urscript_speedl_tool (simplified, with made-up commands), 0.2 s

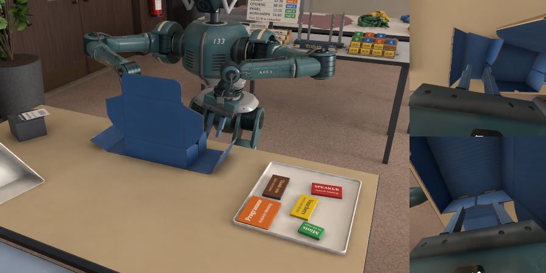R -260 623 1335, 0 100 2, -40 1 -92, 61. L 25 588 1213, -25 97 -4, -89 -21 41, 26. Base. Camera 709, 0 45 89, 100 1 0

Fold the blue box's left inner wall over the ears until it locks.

right: speedl(in_tool([0.000, 0.000, 0.000, 0.00, 0.00, 0.00]), a=5)
right: rq_move(114)
left: speedl(in_tool([0.002, -0.180, -0.030, -0.54, -0.28, -0.06]), a=5)
left: rq_move(194)
set_base([0.000, 0.000, 0.00])
